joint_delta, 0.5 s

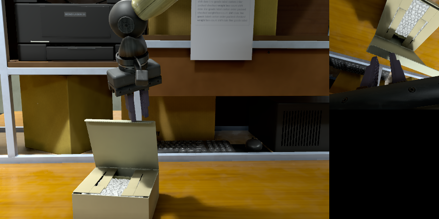R joints -29 56 16 71 -43 54 59, 620 322 245, 31 -20 -93, -3 97 -22, 22. Torso joints 808. Camera -60 581 388, 89 -43 -18, -43 -90 0

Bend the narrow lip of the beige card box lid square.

R479501476527471470529500
